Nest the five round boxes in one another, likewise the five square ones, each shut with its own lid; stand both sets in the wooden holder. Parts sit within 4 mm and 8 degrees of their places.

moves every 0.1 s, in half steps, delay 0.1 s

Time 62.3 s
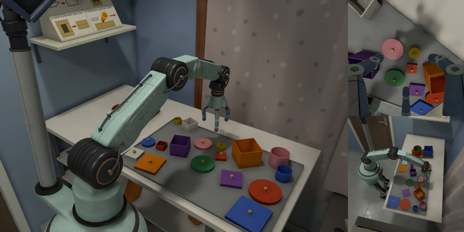C530 R546674538499600500583501444107t500438647i553531647m447531647e494584474

hold
hold
hold
hold
hold
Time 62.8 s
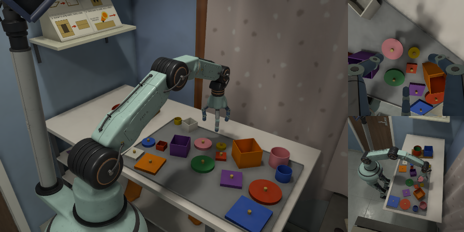C530 R546674538500600500583500444107t500438647i553531647m447531647e494584473

R510498493
R521494484
R540498468
R558504453500502500500
R570514443500504500500
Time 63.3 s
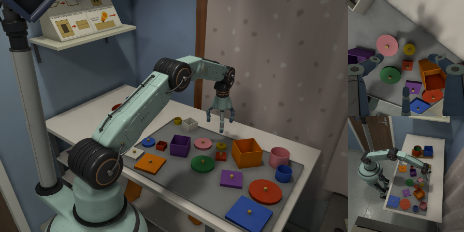C530 R552673533500600500583501444107t500438647i553531647m447531647e496584471

R575522438501504502500
R570528441501504502500
R562528449
R545520464499502498500
R527512478
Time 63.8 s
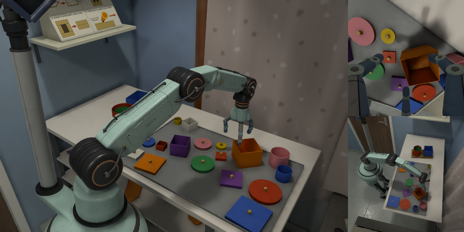C530 R570680518498600501581502442107t500438647i553531647m447531647e507590464

R512504492
hold
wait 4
R498500501
hold
hold
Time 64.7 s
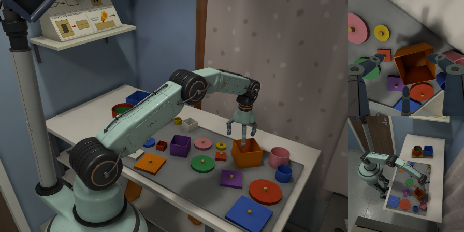C530 R573681516499600500581501441107t500438647i553531647m447531647e509592463

hold
R500508500
R500518500
R501526502
R501528502
R500524500
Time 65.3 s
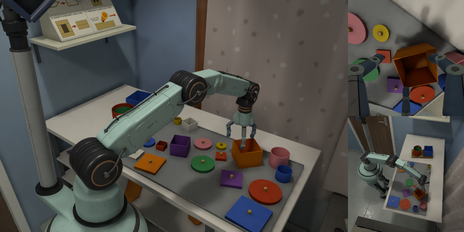C530 R573684516499600500581501441107t500438647i553531647m447531647e509594464

R500520500t500496500i504502500m496502500
Rt500491500i508505500m492505500
hold
hold
R500500500i504501500m497501500
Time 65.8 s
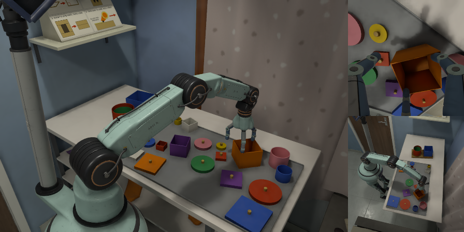C530 R573688517499600500581501441120t500431647i558534647m442534647e510596464

Ri504501499m496501499
Ri505501499
Rm495501499
Ri506501499m494501499
Ri506501498
Ri507501498m493501498
hold
Ri508501498m492502498
Rm491502498
hold
Ri509502498m490502498
hold
R500496500i510502498m490502497
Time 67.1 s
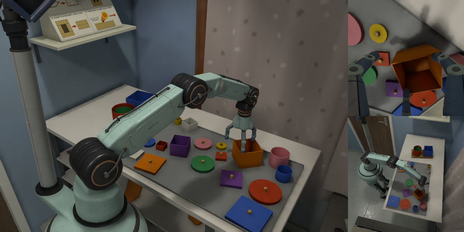C530 R573688517499600500581501441122t500429647i559535647m441535647e510596464

R500492500m489502497
R500484500i511502497
R500480500m488502497
R500486500i512502497
Rm487502497
